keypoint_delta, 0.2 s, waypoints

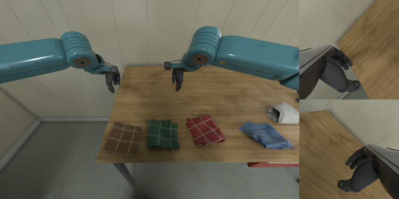R 121 293 391, 0 100 0, 0 0 100, 44, tips 15 17 124, 21 76 125, 4 77 125. L -158 304 391, 1 100 0, -9 0 -100, 43, tips 15 -18 124, 21 -76 125, 4 -76 126. Base. Head 0 45. Camera 1226, 0 71 71, 100 0 0

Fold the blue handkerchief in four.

R502500499499500497499500506t500500500i500500500m500500500 L502499500497500494499501503t500500500i499500500m500500500 B478409499 E498501
